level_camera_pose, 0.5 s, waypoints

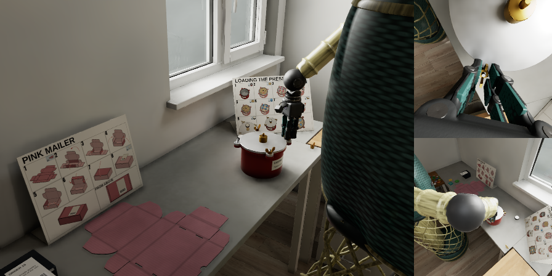R 343 647 1376, 0 100 0, -26 0 96, 16. Base. Camera 810, 0 44 90, 100 0 0
R586662594500600500474500596016 B500500500

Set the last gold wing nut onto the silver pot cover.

R587653595500600500474500597016
